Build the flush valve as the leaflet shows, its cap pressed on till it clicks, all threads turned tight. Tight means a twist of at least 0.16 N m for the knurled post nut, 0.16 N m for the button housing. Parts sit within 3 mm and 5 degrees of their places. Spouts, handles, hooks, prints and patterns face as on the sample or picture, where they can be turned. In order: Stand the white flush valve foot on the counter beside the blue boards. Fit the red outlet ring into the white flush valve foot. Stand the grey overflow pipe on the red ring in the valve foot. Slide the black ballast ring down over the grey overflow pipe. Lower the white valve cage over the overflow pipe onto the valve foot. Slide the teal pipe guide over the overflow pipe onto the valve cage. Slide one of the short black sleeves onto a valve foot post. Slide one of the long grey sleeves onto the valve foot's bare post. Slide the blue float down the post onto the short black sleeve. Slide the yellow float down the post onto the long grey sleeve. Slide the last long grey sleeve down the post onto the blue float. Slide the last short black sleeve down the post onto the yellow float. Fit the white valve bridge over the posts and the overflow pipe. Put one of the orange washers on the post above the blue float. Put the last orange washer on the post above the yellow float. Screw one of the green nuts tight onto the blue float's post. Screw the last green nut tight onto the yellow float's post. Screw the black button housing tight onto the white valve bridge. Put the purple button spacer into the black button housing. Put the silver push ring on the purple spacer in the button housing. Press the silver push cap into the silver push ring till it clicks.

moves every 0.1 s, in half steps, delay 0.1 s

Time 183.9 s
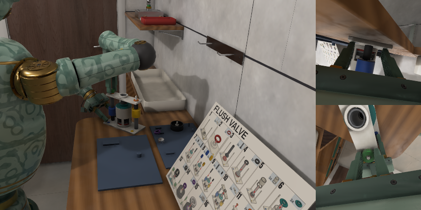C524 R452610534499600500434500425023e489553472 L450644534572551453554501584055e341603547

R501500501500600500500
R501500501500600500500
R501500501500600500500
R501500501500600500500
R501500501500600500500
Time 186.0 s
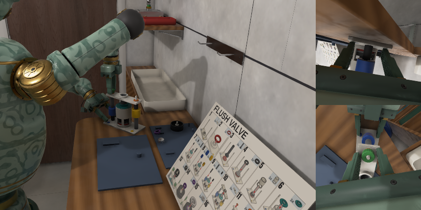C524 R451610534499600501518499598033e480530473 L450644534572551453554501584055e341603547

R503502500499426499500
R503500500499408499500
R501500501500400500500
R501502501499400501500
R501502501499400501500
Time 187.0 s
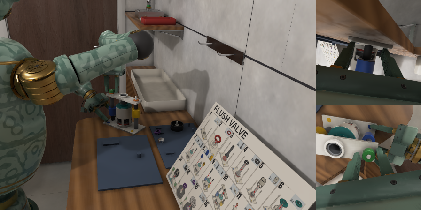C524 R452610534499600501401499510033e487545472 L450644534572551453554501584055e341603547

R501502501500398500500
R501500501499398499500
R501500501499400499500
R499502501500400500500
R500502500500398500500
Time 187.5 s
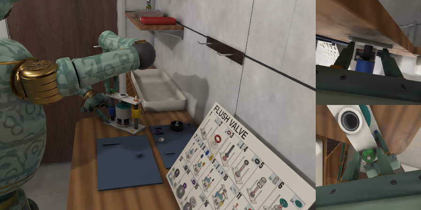C524 R452610534500600500434500425033e489554472 L450644534572551453554501584055e341603547

R501500501500398500500
R501500501500400500500
R501502501500400500500
R501502501500400500500
R501502501500400500500
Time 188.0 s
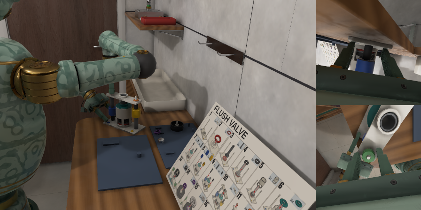C524 R452610534499600501533501406033e490563473 L450644534572551453554501584055e341603547

R500500500500398500500
R500500500499402499500
R501502501499418499500
R501502501500438500480
R501500501501464501500
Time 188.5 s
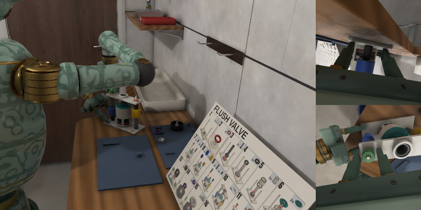C524 R452610534500600500591500458033e489569474 L450644534572551453554501584055e341603547

hold
R501500501500520500500
R501500501500550500500
R500500500500576500500
R500500500500596500500
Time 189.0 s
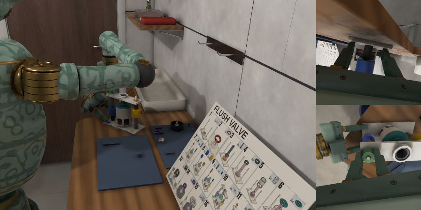C524 R452610534500600501587501450024e489567473 L450644534572551453554501584055e341603547

R500500500500604500500
R500500500500604500500
R501500501499604501500
R501500501499604501500
R501500501500604500500
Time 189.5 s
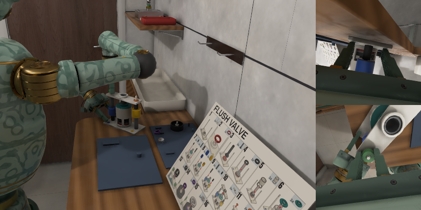C524 R452610534499600501508501400023e489558473 L450644534572551453554501584055e341603547

R501500501500604500500
R501500501500604500500
R501500501500606500500
R501500501500606500500
R501500501500604500500
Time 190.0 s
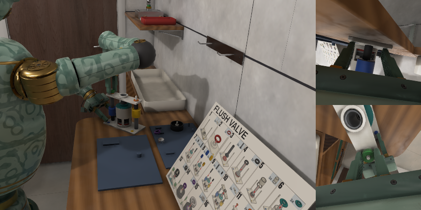C524 R451610534499600500421500439023e488550472 L450644534572551453554501584055e341603547

R501500501500604500500
R501500501500604500500
R501500501500604500500
R501500501500602500500
R501500501500592500500
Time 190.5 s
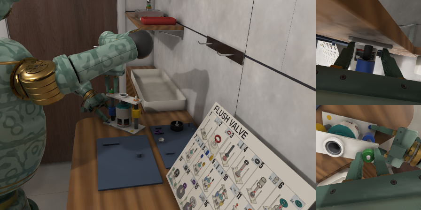C524 R451610534499600500403499523023e487543472 L450644534572551453554501584055e341603547

R501500501500578500500
R501500501500562500500
R501500501500548500500
R501500501500536500500
R501500501500526500500
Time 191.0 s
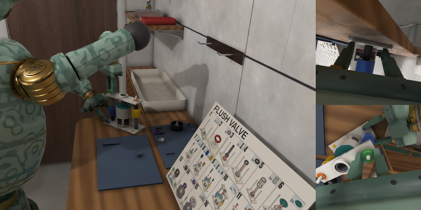C524 R451610534499600500438499578023e484537472 L450644534572551453554501584055e341603547

R501500501500514500500
hold
hold
R501500501500502500510
hold
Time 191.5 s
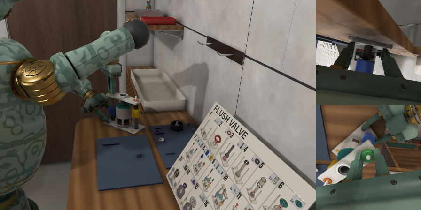C524 R451610534499600500447499585024e484536472 L450644534572551453554501584055e341603547

hold
hold
R501498501
R501490501
R504480499500496500500
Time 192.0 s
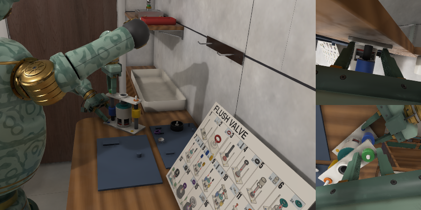C524 R451609534499600500447499585033e483535472 L450644534572551453554501584055e341603547

R510472496499490501500
R521472491497478503500
R536476485496460504500
R547482477494444506500
R556488472493434507500
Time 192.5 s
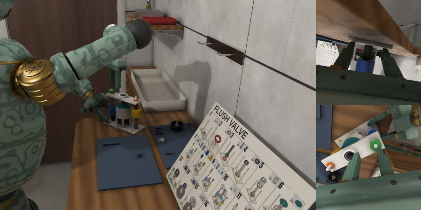C524 R458602531497600498425499566033e488536466 L450644534572551453554501584055e341603547

R563492470491430505500
R563494470490430504500
R563496470490428501500
R563500470489428500500
R564502472489430500507
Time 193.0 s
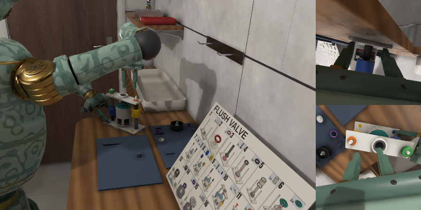C524 R475601522499599488400500505033e494543459 L450644534572551453554501584055e341603547

R564506472490430498500
R564508472492428497500
R566514473490428496500
R566520473489430494500
R567526475490430493500
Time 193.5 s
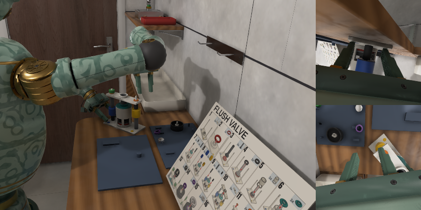C524 R493604514513598483419500442040e498550453 L450644534572551453554501584055e341603547

R567532475493430493500
R567538475495430491500
R566540476496428490500
R566540479496428490500
R566542479497430491500
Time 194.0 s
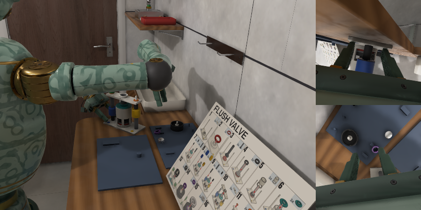C524 R511613507530595492473501404040e502562440 L450644534572551453554501584055e341603547

R566544479499428490500
R563542479502428490500
R561542480502428490500
R561542483504428490500
R561542483506428492500
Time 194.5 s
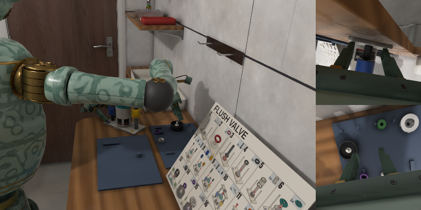C524 R527624502537592513533500405040e503569425 L450644534572551453554501584055e341603547

R560542482506428492500
R557540482507428493500
R550534483509436495500
R541530485507448496500
R528524492506464497500
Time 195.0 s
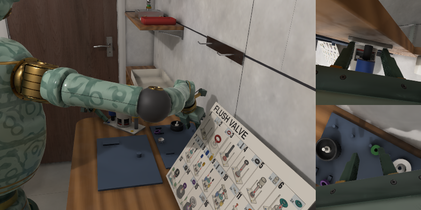C524 R543635496525588540585500447040e500570410 L450644534572551453554501584055e341603547

R518516496504478499500
R510508499501488499500
hold
hold
hold
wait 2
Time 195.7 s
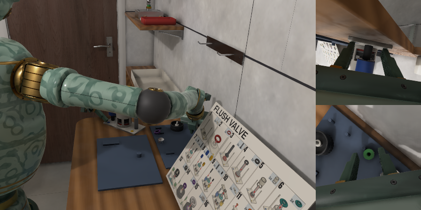C524 R545637495522587544590500456040e500570410 L450644534572551453554501584055e341603547

R499502501
hold
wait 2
R501508501
R501516501
R501524501
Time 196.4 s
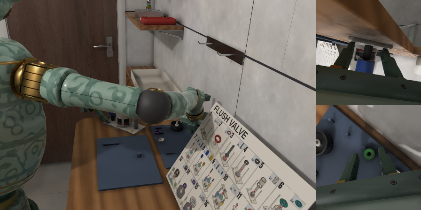C524 R545638495522587544590500456040e500571410 L450644534572551453554501584055e341603547

R500528500
R500524500
R500514503
hold
R500502500
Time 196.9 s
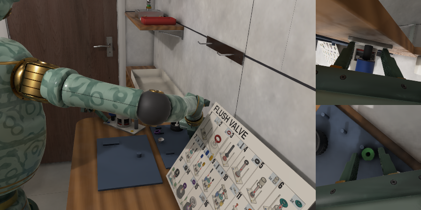C524 R545643495522587544590500456040e500572411 L450644534572551453554501584055e341603547

R500502500501500501473
hold
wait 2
R501498501
R501486501
R499472501
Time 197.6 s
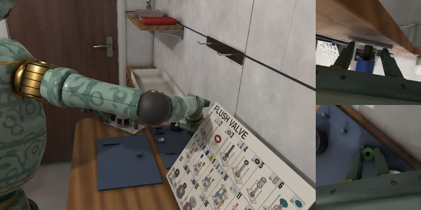C524 R545643495521587545590501456024e500572411 L451644534572551453554501584055e341603547

R493460504
R483452508500498500500
R460448513500492500500
R439446520499488501500
R424446525499486501500
